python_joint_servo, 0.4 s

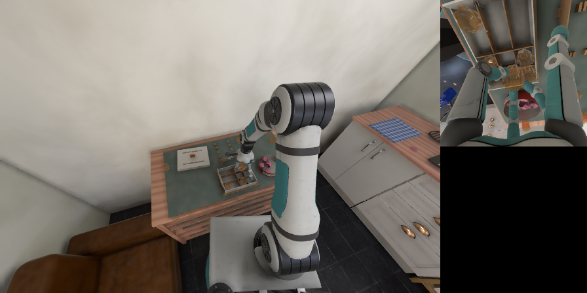R joints -4 29 121 -1 30 55, 503 31 132, 0 -1 -100, 64 -77 1, 36, tips 0 -26 145, 95 -31 143, 15 21 145, -15 21 146, -97 -32 142. Torso joints 838. Base. Camera 19 185 899, 64 -2 -77, -3 -100 0
arm.servo_j([-0.071, 0.508, 2.109, -0.015, 0.521, 0.961])
arm.gripper.move(0.036)
arm.move_thumb(0.000, -0.026, 0.145)
arm.move_index(0.095, -0.031, 0.143)
arm.move_middle(0.015, 0.021, 0.145)
arm.move_ring(-0.015, 0.021, 0.146)
arm.move_little(-0.097, -0.032, 0.142)
torso.move(0.838)
base.move(0.000, 0.000, 0.000)

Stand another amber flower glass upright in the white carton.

arm.servo_j([-0.090, 0.517, 2.161, -0.004, 0.461, 1.161])
arm.gripper.move(0.021)
arm.move_thumb(0.000, -0.013, 0.139)
arm.move_index(0.100, -0.032, 0.139)
arm.move_middle(0.008, 0.011, 0.140)
arm.move_ring(-0.008, 0.011, 0.141)
arm.move_little(-0.100, -0.032, 0.140)
